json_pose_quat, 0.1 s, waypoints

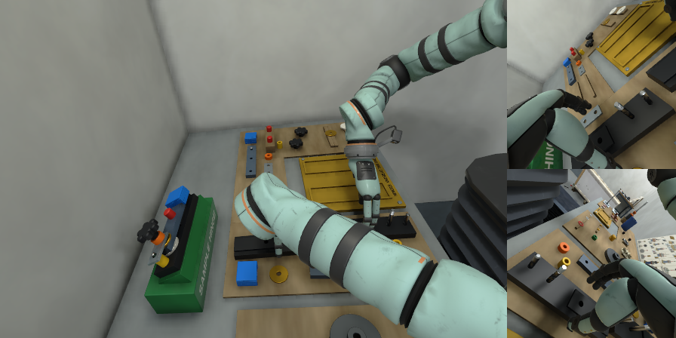R 348 -106 56, 0 0 -100, 11 99 -1, 54, tips 13 7 105, 20 74 106, 5 74 106. L 543 -63 57, -1 0 -100, -13 99 0, 81, tips 13 10 103, 18 -89 104, 3 -90 105. Base. Camera 528 300 501, 8 -79 -60, -99 -2 -11
{"right": {"position": [0.348, -0.106, 0.056], "rotation": [0.001, -0.057, -0.998, 0.003], "gripper": 0.054, "thumb": [0.013, 0.007, 0.105], "index": [0.020, 0.074, 0.106], "middle": [0.005, 0.074, 0.106]}, "left": {"position": [0.543, -0.063, 0.057], "rotation": [0.005, 0.066, -0.998, -0.001], "gripper": 0.081, "thumb": [0.013, 0.010, 0.103], "index": [0.018, -0.089, 0.104], "middle": [0.003, -0.090, 0.105]}, "base": [0.000, 0.000, 0.000]}

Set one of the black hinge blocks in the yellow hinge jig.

{"right": {"position": [0.342, -0.094, 0.045], "rotation": [0.001, -0.017, -1.000, 0.002], "gripper": 0.062, "thumb": [0.013, 0.002, 0.105], "index": [0.020, 0.076, 0.106], "middle": [0.005, 0.077, 0.105]}, "left": {"position": [0.545, -0.070, 0.044], "rotation": [0.002, 0.023, -1.000, -0.001]}}
